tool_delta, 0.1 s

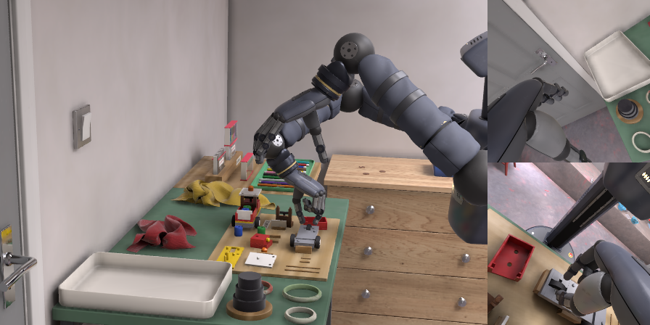R 179 641 1999, 0 100 0, 99 0 -17, 8, tips 15 30 125, 15 63 126, 6 44 72, -9 39 64, -22 39 59. L 96 350 1472, 0 100 0, 100 0 -6, 96, tips 15 12 123, 21 -106 124, 4 -106 125, -13 -107 122, -28 -104 102. Camera 1550, 0 24 97, 100 -2 0

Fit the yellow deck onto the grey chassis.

R476482480500500519514t500489500i500511500m500500502r500500501l500500500 L500500500
